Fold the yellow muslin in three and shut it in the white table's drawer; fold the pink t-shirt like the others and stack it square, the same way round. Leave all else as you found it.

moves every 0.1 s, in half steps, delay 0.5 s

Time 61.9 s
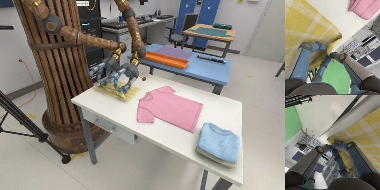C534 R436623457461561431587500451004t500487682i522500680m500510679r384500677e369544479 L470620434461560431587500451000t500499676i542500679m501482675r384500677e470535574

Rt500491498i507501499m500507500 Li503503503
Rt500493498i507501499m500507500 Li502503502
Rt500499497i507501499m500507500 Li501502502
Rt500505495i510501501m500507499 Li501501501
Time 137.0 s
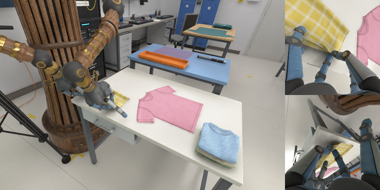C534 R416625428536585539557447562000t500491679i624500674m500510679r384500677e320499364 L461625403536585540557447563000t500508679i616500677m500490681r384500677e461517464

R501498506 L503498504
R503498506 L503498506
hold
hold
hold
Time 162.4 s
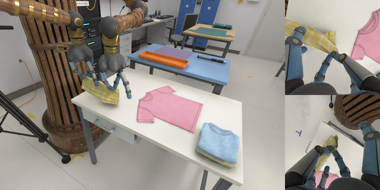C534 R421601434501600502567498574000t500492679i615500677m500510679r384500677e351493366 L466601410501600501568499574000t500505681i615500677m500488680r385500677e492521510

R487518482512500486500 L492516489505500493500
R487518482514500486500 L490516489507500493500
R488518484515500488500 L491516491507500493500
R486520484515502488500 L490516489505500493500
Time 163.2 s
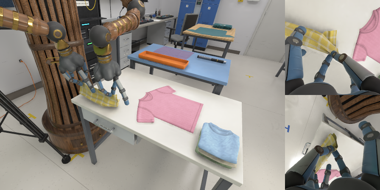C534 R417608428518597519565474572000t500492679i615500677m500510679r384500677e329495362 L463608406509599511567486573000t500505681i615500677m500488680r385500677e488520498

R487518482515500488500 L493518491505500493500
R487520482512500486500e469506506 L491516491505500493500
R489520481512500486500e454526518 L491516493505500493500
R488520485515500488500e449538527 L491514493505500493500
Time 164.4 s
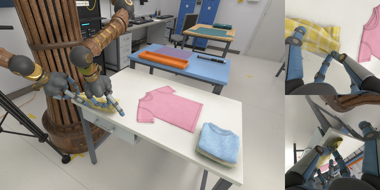C534 R410622416543577547552437557000t500492679i615500677m500510679r385500677e299504369 L458620398523594525563466570000t500505681i615500677m500488680r385500677e473518475

R493514491505502493500 L495508497503500495500
R495510495505500493500 L497504496
R495506495 L498502498502500498500
R498502498502500500500
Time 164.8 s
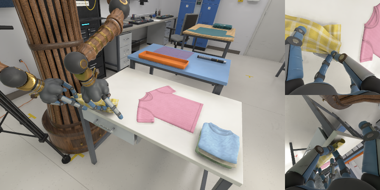C534 R408626412548570553547429552000t500492679i615500677m500511679r385500677e291513378 L457622396526592529562461568000t500505681i615500677m500488680r385500677e467518470

R500500500502500500500
L500498502
hold
hold
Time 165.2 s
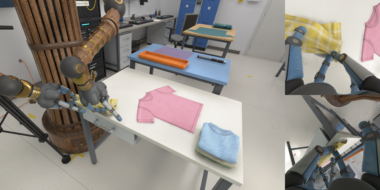C534 R407629410552565556544424548000t500492679i615500677m500511679r385500677e289520384 L456624395528591531561458567000t500505681i615500677m500488680r385500677e462517465

hold
hold
R501498504 L501498504
hold
hold
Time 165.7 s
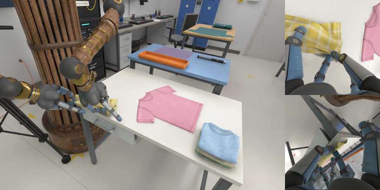C534 R407629410552564557543423547000t500492679i615500677m500511679r385500677e289521385 L456624395529591531561457567000t500505681i615500677m500488680r385500677e461517464

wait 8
Rt500526482i501500500r499500500
Rt500517488i509500496m500474481r491500495
Rt500501496i517500491m500493494r480500489
Rt500491499i522500486m500505499r478500487
Rt500490500m500508500r481500487
Rt500491502i513500490m500509502r489500491
Rt500497501i508500494m500505501
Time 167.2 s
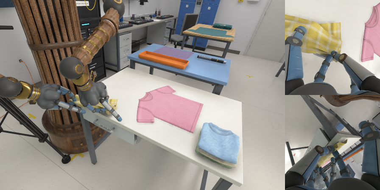C534 R407629410552564557544423547000t500492679i617500676m500511679r384500677e289521385 L456624395529591531561457567000t500505681i615500677m500488680r385500677e461517465

Ri506500496m500501501r495500496
Rt500501500
Rm500499500
hold
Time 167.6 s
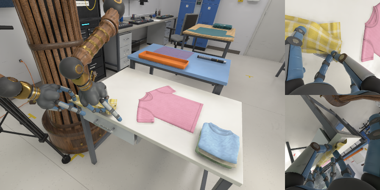C534 R407629410552564557543423547012t500483678i638500663m500515678r359500662e289521385 L456624395529591531561457567000t500505681i615500677m500488680r385500677e461517465

Ri502500498
R502498502
R504498501
R506500501
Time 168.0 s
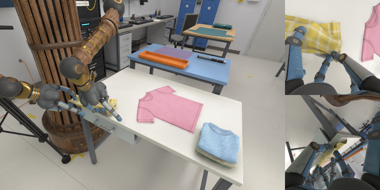C534 R407629410552564557543423547016t500482679i645500658m500518679r355500659e289521385 L456624395529591531561457567000t500505681i615500677m500488680r385500677e461517465

R508500501
R512498498
R512498498
R512498500
R512498500
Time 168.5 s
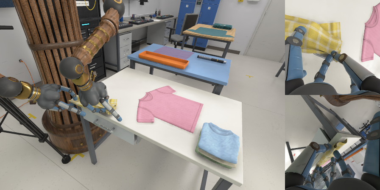C534 R408629410552564557543423547015t500482679i644500659m500517679r354500658e289521385 L456624395529591531561457567000t500505681i615500677m500488680r385500677e461517465

R512498498
R512498498
R512498498
R510498499
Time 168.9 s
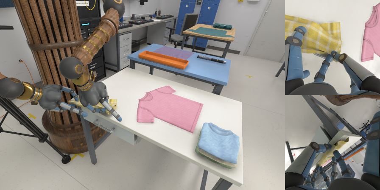C534 R410629409552564557544423547015t500482679i644500659m500517679r354500658e291521385 L456624395529591531561457567000t500505681i615500677m500488680r385500677e461517465

R506498499
hold
hold
Ri502500498
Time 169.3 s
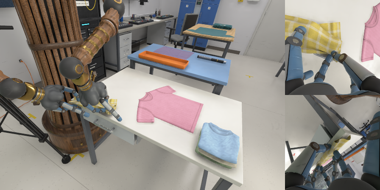C534 R413629408552564557543423547015t500482679i644500659m500517679r354500658e293522385 L456624395529591531561457567000t500505681i615500677m500488680r385500677e461517465

Rt500505500m500495500
hold
Rt500505500m500495500
Rt500505500m500494500
Rt500505500m500494500
Rt500505500m500494500
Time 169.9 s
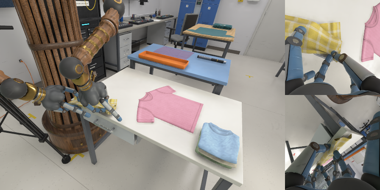C534 R414629408552564557543423547015t500483679i644500660m500517679r354500658e295522385 L456624395529591531561457567000t500505681i615500677m500488680r385500677e461517465

Rt500505500m500492501
Rt500507500m500491499
Rt500508499m500492497
Rt500516490i500500499m500474486r503500503
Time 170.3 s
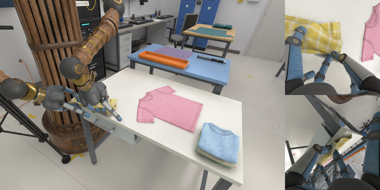C534 R414629408552564557543423547002t500490679i644500660m500511680r354500658e295522385 L456624395529591531561457567000t500505681i615500677m500488680r385500677e461517465

Rt500526482i496500503m500459474r507500506
Rt500532476i493500505m500451465r507500506
Ri494500505m500453466r508500506
R503498506t500533477i496500503r508500506
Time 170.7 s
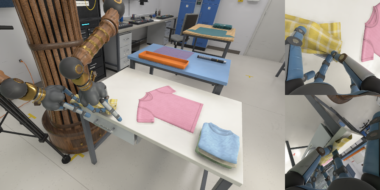C534 R414629408552564557543423547000t500491682i644500660m500510683r354500658e295522385 L456624395529591531561457567000t500505681i615500677m500488680r385500677e461517465

Ri498500501r508500506
Ri498500501r508500505
Ri497500502r508500505
Ri495500503r507500504
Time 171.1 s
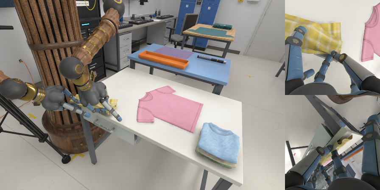C534 R414629407552564556544423547000t500490682i634500668m500507682r360500663e295522384 L456624395529591531561457567000t500505681i615500677m500488680r385500677e461517465

Rr507500504
Rr506500503
Ri497500501r505500502
Ri497500501r504500502
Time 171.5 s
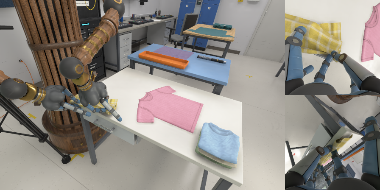C534 R414629408552564557543423547000t500489682i630500670m501506682r371500670e295522385 L456625395529591531561457567000t500505681i615500677m500488680r385500677e461517465

Ri497500502r504500502
Ri495500502r504500502
Ri496500502
Ri498500501
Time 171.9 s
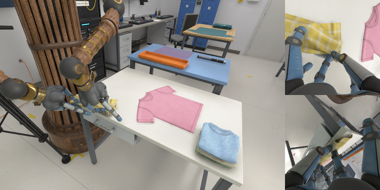C534 R414629408552564557543423547000t500489682i624500673m501506682r380500675e295522385 L456624395529591531561457567000t500505681i615500677m500488680r385500677e461517465

R501496504498500500500i497500501
R503492506496500503500i498500501 L503496504498502502500
R503490506495500505500e511478474 L503492506
R503488508493502507500i499500500e514468466 L503490506498500502500
R504484512491502509500e515464464 L503488506496500503500
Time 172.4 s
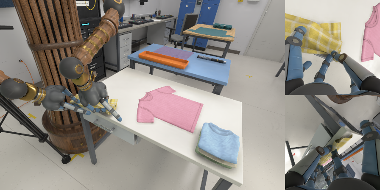C534 R414629408552564557543423547000t500489682i619500676m501506682r384500677e295522385 L456624395529591531561457567000t500505681i615500677m500488680r385500677e461517465

R506480511489502512500 L503484510496502503500
R508478515487502512500 L504482512497502505500e526496515
R509474519487502512500e538446454 L506480511495502505500e528494516
R511470521487502512500e536456465 L510480511495504505500
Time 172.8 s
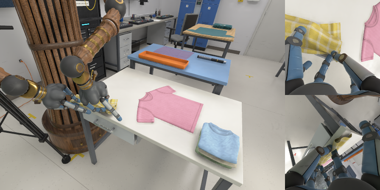C534 R415628409550567554545426549000t500489682i617500677m501506682r384500677e295519382 L456624395528591530562459567000t500505681i615500677m500488680r385500677e463517466

R511470521486502514500e538462471 L508478515495502507500
R511468523486502514500e545464472 L508476517495500507500
R514466526488502514500e543470478 L511472519495502507500
R516466530488502514500 L511470521495502507500
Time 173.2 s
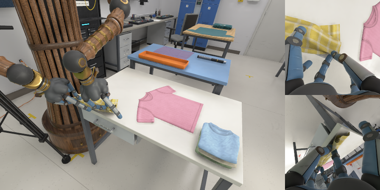C534 R416624411545576547552434554000t500489682i616500677m501506682r384500677e300509372 L457620397526593527564463567000t500505681i615500677m500488680r385500677e468517470

R519466534488502514500 L513470522493500507500
R519464534488500514500 L515470524493500509500
R519464534486500514500 L516468526493502509500
R519462536486502514500 L516466528495502507500
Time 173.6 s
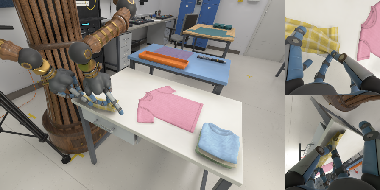C534 R418617415538584538559446560000t500489682i616500677m501505682r384500677e308499364 L459615399522595522567469568000t500505681i615500677m500488680r385500677e476517477

R521462537486502514500 L518466530495500507500
R521462537486502514500 L518466530495500507500
R519464538488502514500 L516466530495502507500
R519466536486502514500 L516468530493502509500
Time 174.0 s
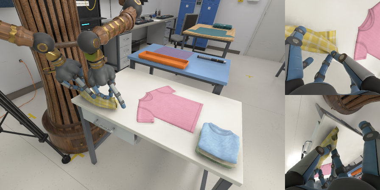C534 R422610421529591530565458564000t500489682i616500677m501505681r384500677e316497362 L461609404517597516569477568000t500505681i615500677m500488680r385500677e483518487

R519466538488500514500m498457468 L516468528495500507500
R517468536489500512500 L516470528497500505500
R516470532491500509500e568486509 L516470528497500505500e520490532
R517472534495500507500 L516470528499500504500
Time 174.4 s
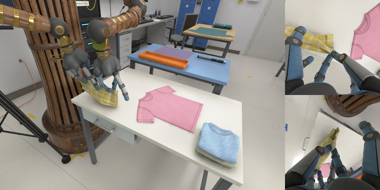C534 R426601429521596520569471566000t500488683i616500677m502504681r384500677e329496362 L465601410512599511571484569000t500505681i615500677m500488680r385500677e490518498

R517470534495500507500 L514470528498500502500
R514470532495500507500 L514472528498500502500
R515468534495498505500 L516472528499500504500
R514472532495500505500 L516470530499500504500
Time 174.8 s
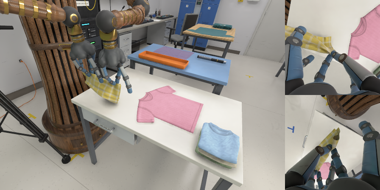C534 R430594436513599511572483568000t500487683i616500677m502504681r384500677e343494364 L468595416507600506572490569000t500505681i615500677m500488680r385500677e495518509

R516472532495500505500 L516470530498500502500
R516472532497500505500 L516472530498500502500
R516474530497500505500 L516474530498500502500
R514476528495500505500e547486518 L514474528498500502500
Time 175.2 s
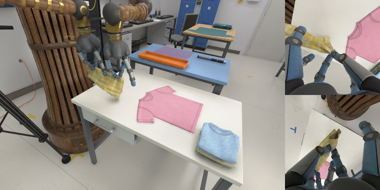C534 R434588443508599508572489568000t500488683i616500677m502504681r384500677e355492367 L472588422505600504572493569000t500505681i615500677m500488680r385500677e499516518

R512478529497500505500e543488518 L512476527498500502500
R511480525496500503500e534490515 L511478525
R509482519496500503500 L509482521500500502500
R508484517498500502500 L506484517500500502500
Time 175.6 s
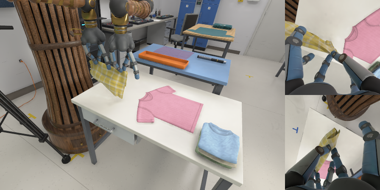C534 R438582450505600504572494569000t500487683i616500677m503503680r384500677e366491371 L476582429503600502572497569000t500505681i615500677m500488680r385500677e501515526

R504490514 L504488512
R501494508 L501492508
L501496504500500500500
R498498500498500500500
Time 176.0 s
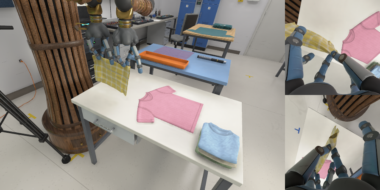C534 R441577456502600501572498569000t500487683i616500677m503503681r384500677e375488375 L479577434501600501572499569000t500505681i615500677m500488680r385500677e503513534

hold
R498498502500500500500
hold
hold
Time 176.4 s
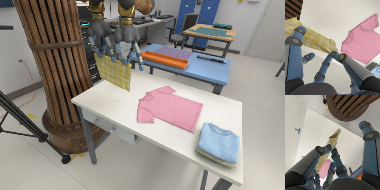C534 R442575458501600501573499569000t500487683i616500677m503503681r384500677e379488377 L481575437500600500572499569000t500505681i615500677m500488680r385500677e504513537

R496498499 L496498501
R494498499 L494498499
hold
hold
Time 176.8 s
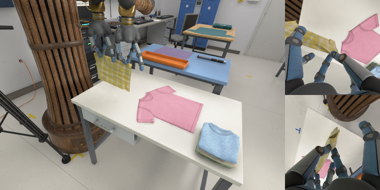C534 R443575458500600500573500569000t500487683i616500677m503503681r384500677e379487377 L481575437500600500572500569000t500505681i615500677m500488680r385500677e504513538

hold
hold
hold
hold
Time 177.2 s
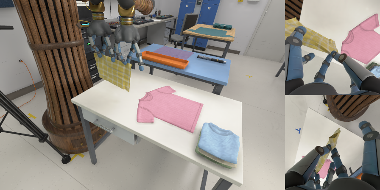C534 R442575458500600500573500569000t500487683i616500677m503503680r384500677e379487377 L480575436500600500572500569000t500505681i615500677m500488680r385500677e503513537

hold
hold
hold
hold
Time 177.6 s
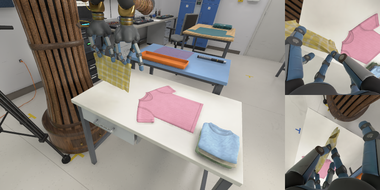C534 R442575458500600500573500569000t500487683i616500677m503503680r384500677e379487377 L480575436500600500572500569000t500505681i615500677m500488680r385500677e503513537

hold
R496502499 L498500498
R495506495 L495504497
R495510493 L493510495
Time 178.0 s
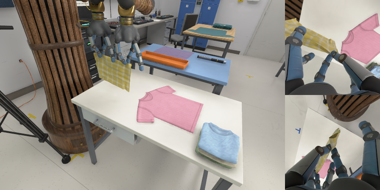C534 R442575458500600500573500569000t500487683i616500677m503503681r384500677e379487377 L480575436500600500572500569000t500505681i615500677m500488680r385500677e503513537

R493514491 L493514491
R490518487 L492518487
R490522483 L490520483
R489524481 L487522482
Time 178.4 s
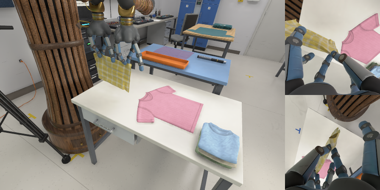C534 R442576458500600500573500569000t500487683i616500677m503503681r384500677e379488377 L480576436500600500572500569000t500505681i615500677m500488680r385500677e503513537

R487524482 L485524482
R485522482 L485524482
R485522480e485500490 L487522482
R487522480 L485520480498500500500
